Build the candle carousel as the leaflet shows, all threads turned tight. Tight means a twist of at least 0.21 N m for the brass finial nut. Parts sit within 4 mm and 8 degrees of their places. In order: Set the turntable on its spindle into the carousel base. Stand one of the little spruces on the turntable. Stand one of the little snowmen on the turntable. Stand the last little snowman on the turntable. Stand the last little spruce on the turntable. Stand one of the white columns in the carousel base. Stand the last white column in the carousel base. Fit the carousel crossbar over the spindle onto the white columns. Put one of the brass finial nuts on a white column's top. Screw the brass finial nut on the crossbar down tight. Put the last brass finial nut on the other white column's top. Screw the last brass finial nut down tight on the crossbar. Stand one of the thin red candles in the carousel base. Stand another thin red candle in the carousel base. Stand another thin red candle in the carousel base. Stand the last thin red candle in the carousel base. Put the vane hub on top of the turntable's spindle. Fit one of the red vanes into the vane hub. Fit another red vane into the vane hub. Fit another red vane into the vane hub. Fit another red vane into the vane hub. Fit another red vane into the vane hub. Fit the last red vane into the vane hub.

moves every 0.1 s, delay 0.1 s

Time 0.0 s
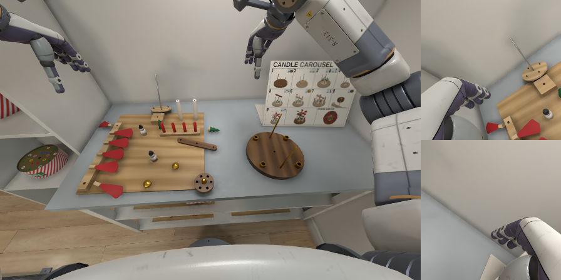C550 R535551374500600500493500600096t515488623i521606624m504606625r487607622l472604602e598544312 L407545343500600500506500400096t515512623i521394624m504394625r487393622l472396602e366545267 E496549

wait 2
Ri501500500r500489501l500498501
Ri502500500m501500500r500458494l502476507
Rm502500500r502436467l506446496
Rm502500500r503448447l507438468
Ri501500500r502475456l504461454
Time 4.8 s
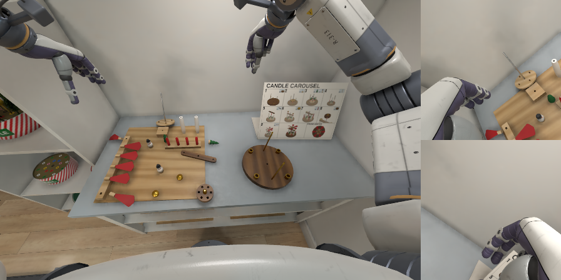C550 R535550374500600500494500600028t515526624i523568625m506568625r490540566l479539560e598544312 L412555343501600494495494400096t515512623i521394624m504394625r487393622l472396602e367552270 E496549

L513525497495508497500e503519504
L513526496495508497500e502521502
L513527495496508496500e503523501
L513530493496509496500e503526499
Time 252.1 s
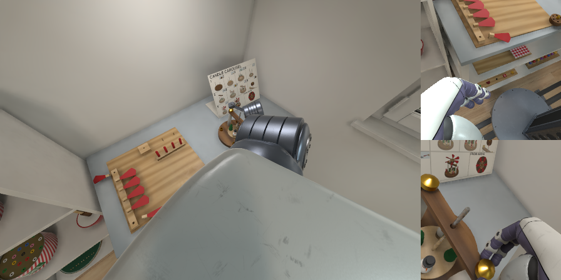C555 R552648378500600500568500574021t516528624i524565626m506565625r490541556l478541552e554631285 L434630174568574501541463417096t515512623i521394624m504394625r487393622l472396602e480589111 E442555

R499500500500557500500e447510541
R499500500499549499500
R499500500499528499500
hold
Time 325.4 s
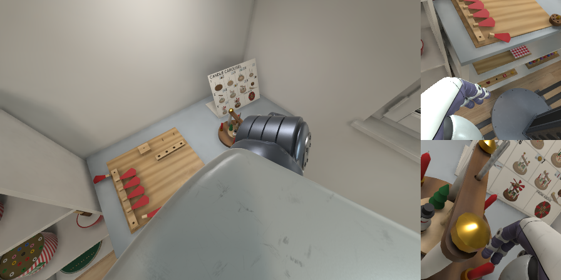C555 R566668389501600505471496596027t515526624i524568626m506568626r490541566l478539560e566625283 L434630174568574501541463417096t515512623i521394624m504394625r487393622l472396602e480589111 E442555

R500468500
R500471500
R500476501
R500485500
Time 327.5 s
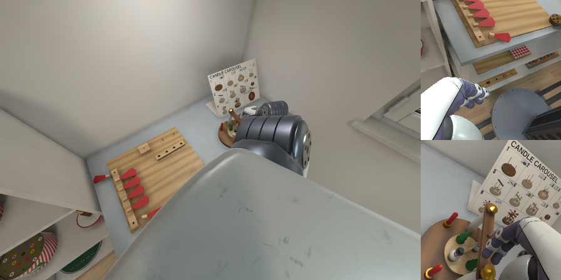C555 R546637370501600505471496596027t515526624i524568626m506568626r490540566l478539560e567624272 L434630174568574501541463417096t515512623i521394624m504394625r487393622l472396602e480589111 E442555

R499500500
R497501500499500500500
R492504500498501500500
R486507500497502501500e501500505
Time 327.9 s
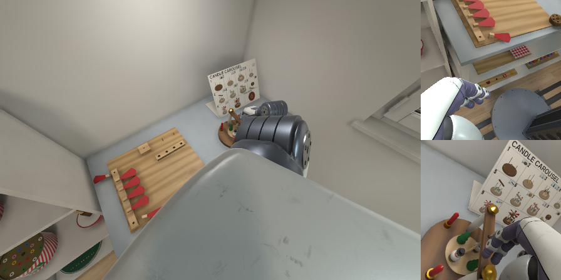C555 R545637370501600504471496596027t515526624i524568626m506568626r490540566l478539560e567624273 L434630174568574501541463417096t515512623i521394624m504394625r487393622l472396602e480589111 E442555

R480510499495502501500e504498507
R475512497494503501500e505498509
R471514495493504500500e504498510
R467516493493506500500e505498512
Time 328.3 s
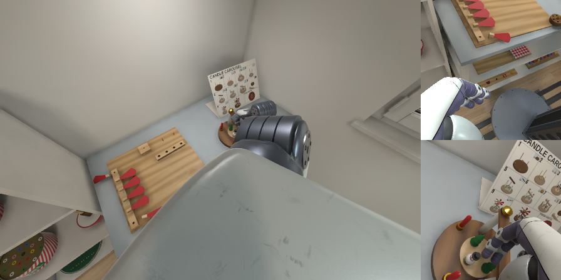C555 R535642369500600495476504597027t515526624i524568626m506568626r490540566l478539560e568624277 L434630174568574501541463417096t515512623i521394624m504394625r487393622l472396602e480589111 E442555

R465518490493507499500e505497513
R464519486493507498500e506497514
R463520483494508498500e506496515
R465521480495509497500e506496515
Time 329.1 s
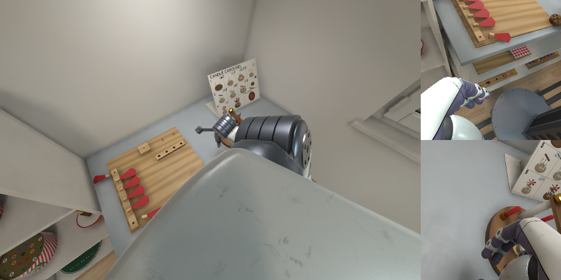C555 R509657354504598483498517599027t515526624i524568626m506568626r490540566l478539560e572622287 L434630174568574501541463417096t515512623i521394624m504394625r487393622l472396602e480589111 E442555

R482517469503509498500e506494514
R486515469504508499500e506493514
R489513470505507500500e506493513
R493512472506506501500e505494512
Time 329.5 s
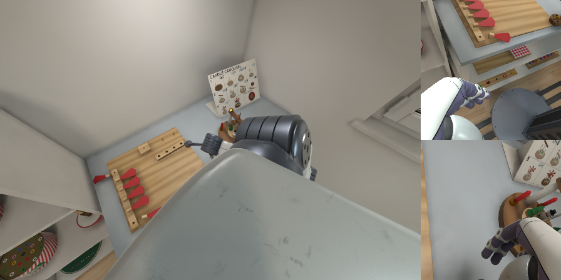C555 R501664341505599488511511599027t515526624i524568626m506568626r490540566l478539560e575619293 L434630174568574501541463417096t515512623i521394624m504394625r487393622l472396602e480589111 E442555

R495509474505505501500e505494511
R498507476505505502500e504494510
R499505479505504502500e503495508
R500505482504503502500e503496506
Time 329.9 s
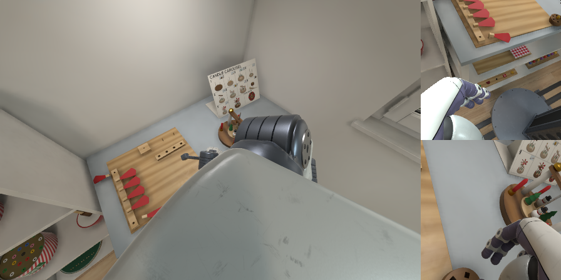C555 R500668331502600496519503598027t515526624i524568626m506568626r490540566l478539560e577617298 L434630174568574501541463417096t515512623i521394624m504394625r487393622l472396602e480588111 E442555

R500503487503502502500e502497506
R501502491e502498504
R501501495e501499502
Re500499501
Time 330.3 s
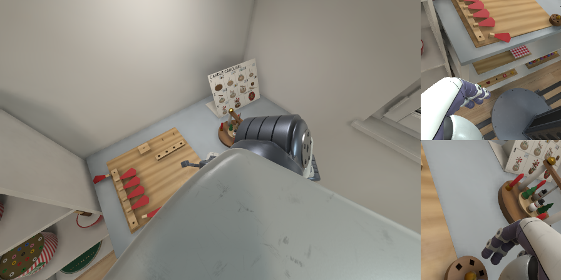C555 R500669326500600500521500598027t515526624i524568626m506568626r490540566l478539560e578615300 L434630174568574501541463417096t515512623i521394624m504394625r487393622l472396602e480589111 E442555

R500500500500500500500
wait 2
Rt500499500i500501499m501501499
Rt500487500i500513499m501513499
Rt500475500i500525500m500525500
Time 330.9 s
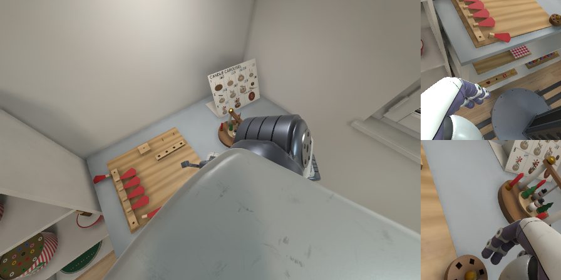C555 R500669326500600500521500598028t515525624i524568625m506568625r490540566l478539560e578615300 L434630174568574501541463417096t515512623i521394624m504394625r487393622l472396602e480589111 E442555

Rt500473500i500526500m500527500
Ri500518500
hold
hold
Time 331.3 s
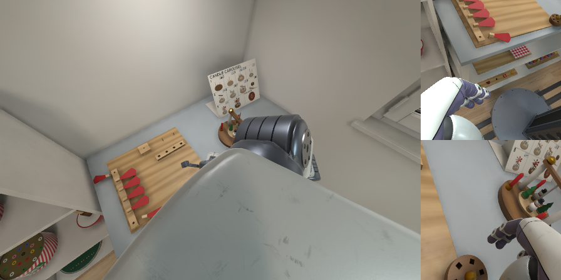C555 R500669326500600500521500598083t515498624i524596625m506596625r490540566l478539560e578615300 L434630174568574501541463417096t515512623i521394624m504394625r487393622l472396602e480589111 E442555

hold
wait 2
R500511499
R500522499500501501500
R500529499
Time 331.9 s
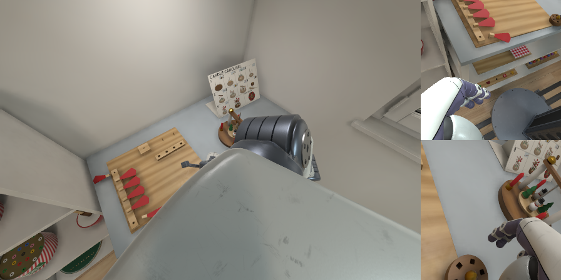C555 R500672325500600500521500598086t515496624i524598625m507597625r490540566l478539560e578616299 L434630174568574501541463417096t515512623i521394624m504394625r487393622l472396602e480589111 E442555

R500529500e497503498
R500525500
R501518500
R501510499
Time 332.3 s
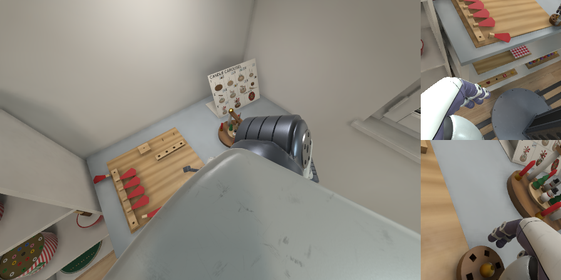C555 R500682326500600500522500598086t515496624i524598625m507597625r490540566l478539560e577617298 L434630174568574501541463417096t515512623i521394624m504394625r487393622l472396602e480589111 E442555

R500503500
hold
Rt500506500i500495500m500495500
hold
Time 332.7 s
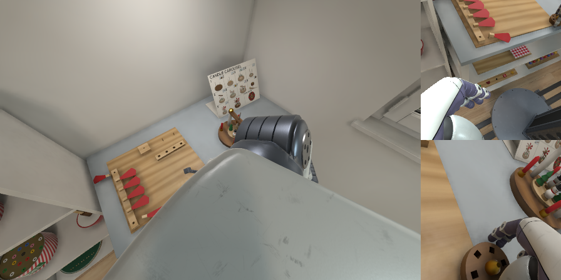C555 R500685325499600500522500598084t515498624i524597625m506597625r490540566l478539560e576617297 L434630174568574501541463417096t515512623i521394624m504394625r487393622l472396602e480589111 E442555

Ri500495500m500495500
Rt500505500i500495500m500495500
Rt500505500i500495500m500495500
Rt500505500i500495500m500495500
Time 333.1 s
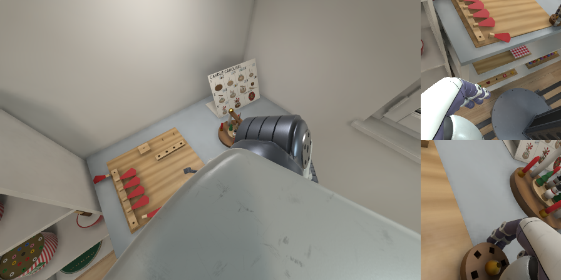C555 R500685325499600500522500598071t515504624i524590625m506590625r490540566l478539560e576617297 L434630174568574501541463417096t515512623i521394624m504394625r487393622l472396602e480589111 E442555

Rt500505500i500495500m500495500
Rt500501500i500499500m500499500
Rt500506500i500498500m500498500r500500499l501500499
Rt500511500i500496500m500496500r500500497l501500497
Rt500513500i500495500m500495500
Rr500500497
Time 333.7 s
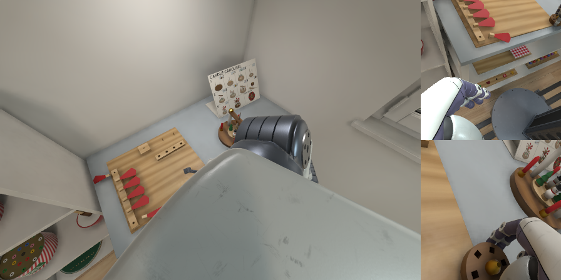C555 R500685325499600500522500598066t515506624i524588625m506588625r490540564l479539558e576617297 L434630174568574501541463417096t515512623i521394624m504394625r487393622l472396602e480589111 E442555

Rt501513500i499493500m500493499r500500497l501501497
hold
Rr500500497
Rr500500497l500500498
R501495500
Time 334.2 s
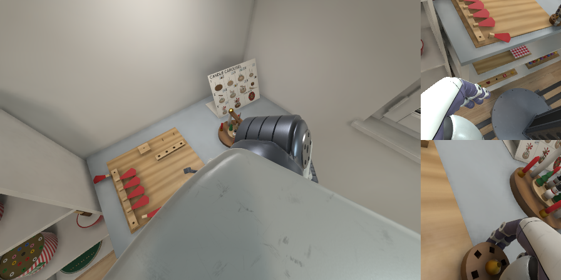C555 R500685325499600500522500598066t515507625i524587625m506588625r490540560l479540554e576617297 L434630174568574501541463417096t515512623i521394624m504394625r487393622l472396602e480589111 E442555

R501484501r500501497l500500498
R504472507500502500500
R511461518500505500500e510489512
R517454529500508500500r499501499l500501499e512485517
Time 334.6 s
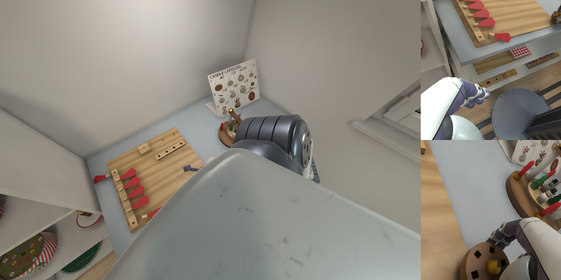C555 R501677327499600500524500597066t515507625i524587625m506588625r490541557l479540552e579614300 L434630174568574501541463417096t515512623i521394624m504394625r487393622l472396602e480589111 E442555

R521452536500511500500e512484517
R524452540500514500500e510485514
R526454542500515500500r500502499l500501499e507487512
R526455545500516500500e503492512
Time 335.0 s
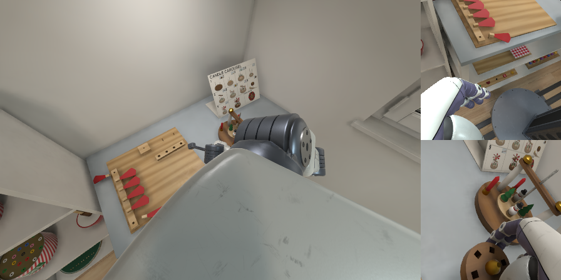C555 R509659340499600500537501593066t515507625i524587625m506588625r490542556l478541551e583609304 L434629174568574501541463417096t515512623i521394624m504394625r487393622l472396602e480589111 E442555

R527458545500517499500e499496513
R528460547501518499500e495498515
R529463549501517500500e494497517
R530467551501517500500e495494521
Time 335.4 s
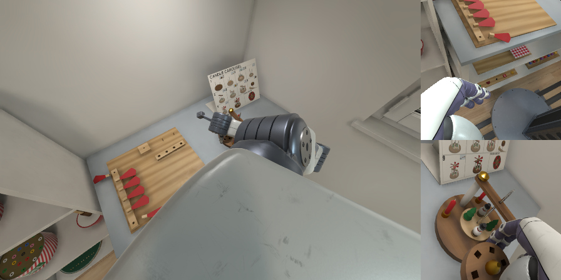C555 R520641359499600500558501581066t515507625i524587625m506588625r490543556l478542550e583607310 L434630174568574501541463417096t515512623i521394624m504394625r487393622l472396602e480589111 E442555

R531471553501516500500e498486526
R531479553500513499500e500483525
R530489551500511499500e499486521
R526499544501508500500e498492514
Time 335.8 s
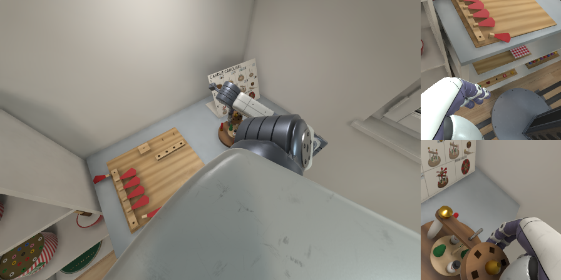C555 R533630380499600500574501567066t515507625i524587625m506588625r490543556l478542550e582602319 L434630174568574501541463417096t515512623i521394624m504394625r487393622l472396602e480589111 E442555

R519507532501505500500e499496507
R511509518501503499500
R505506507
R501502501501500500500
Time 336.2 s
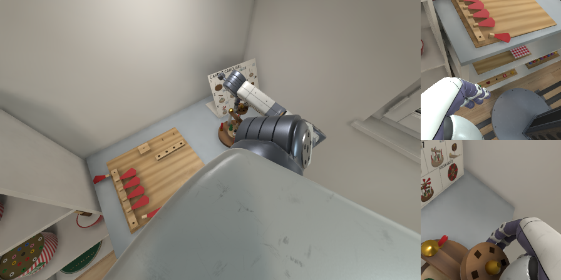C555 R541631394499600500580501560066t515507625i524587625m506588625r490543556l478542550e581600323 L434630174568574501541463417096t515512623i521394624m504394625r487393622l472396602e480589111 E442555

R500500499
hold
hold
R500503500
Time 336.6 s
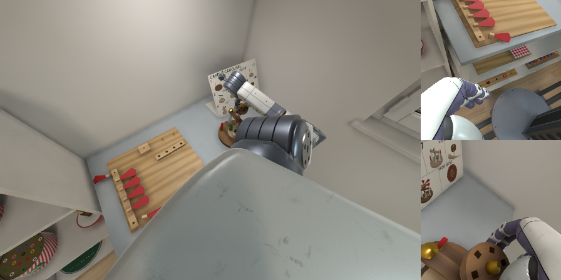C555 R541631395499600501580501560066t515507625i524587625m506588625r490543556l478542550e581600323 L434630174568574501541463417096t515512623i521394624m504394625r487393622l472396602e480589111 E442555

R501506500
R501507500
R501506500
R500505500
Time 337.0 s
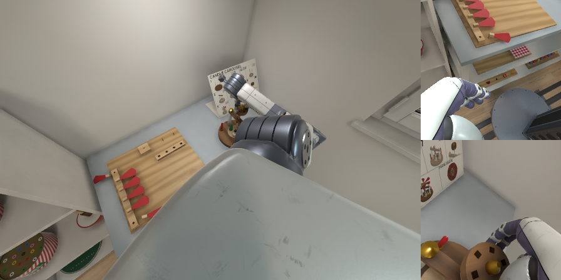C555 R542634395499600501580501560066t515507625i524587625m506588625r490543556l478542550e581601322 L434630174568574501541463417096t515512623i521394624m504394625r487393622l472396602e480589111 E442555

R500506500
R500507500
R500507500
hold
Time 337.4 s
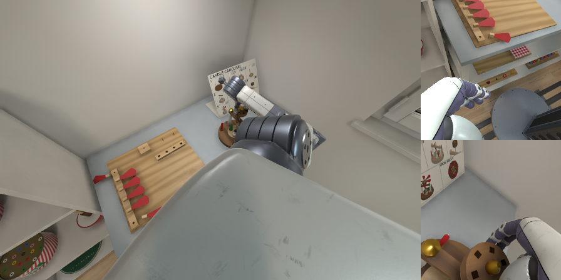C555 R542636395499600501580501560066t515507625i524587625m506588625r490543556l478542550e581601322 L434630174568574501541463417096t515512623i521394624m504394625r487393622l472396602e480589111 E442555

hold
hold
R500504500
R500508500
R500511500
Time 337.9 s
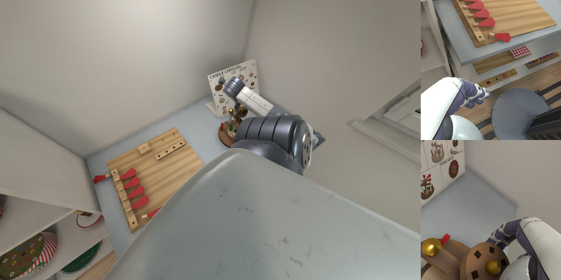C555 R542638395499600501580501560066t515507625i524587625m506588625r490543556l478542550e581602321 L434630174568574501541463417096t515512623i521394624m504394625r487393622l472396602e480589111 E442555

R500510500
R500506500
hold
hold
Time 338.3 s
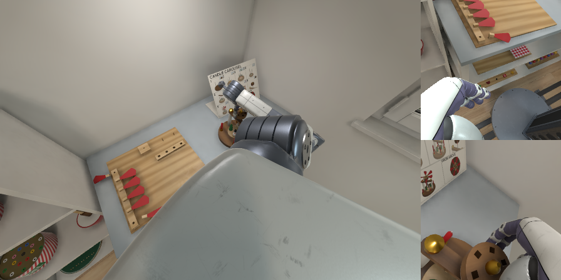C555 R542641395499600501580500560065t515507625i524587625m506588625r490543556l478542550e580603320 L434630174568574501541463417096t515512623i521394624m504394625r487393622l472396602e480589111 E442555

Rt500506500i500497500m500497500
Rt501500500i500499500m500499500
Rt500498500i500502500m500502500
Rt500496500i500505500m500504500
Rt500493500i500509500m500508500r500499502l500499501
Ri500506500r500496504l501498505
Rt500496500m500504500r500499505l500499504
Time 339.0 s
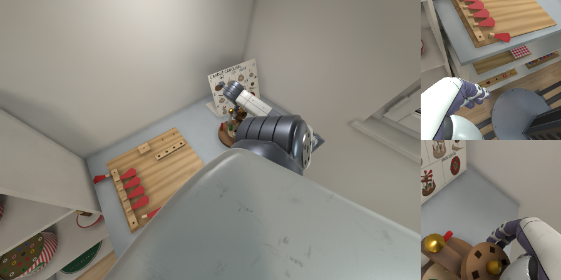C555 R542641395499600501580501560075t515502625i524592625m506592625r490543556l478542551e580603320 L434630174568574501541463417096t515512623i521394624m504394625r487393622l472396602e480589111 E442555

R500500500r500499503l501498504
R500494500r500501505l500499504
R500484500l501499504e503493505
R500473500l500500503
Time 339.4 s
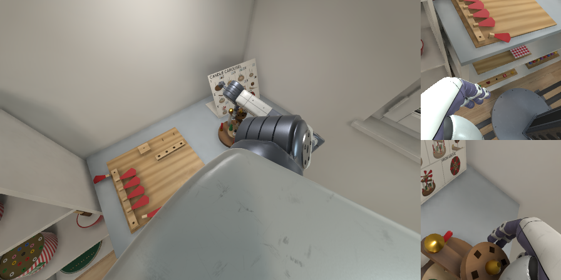C555 R542641395499600501580501560082t515498624i524595625m507596625r490541561l479539556e580603320 L434630174568574501541463417096t515512623i521394624m504394625r487393622l472396602e480589111 E442555

R501465500r500500502
R500464500l500500501
R500470500r500499501
R500480500r500499501
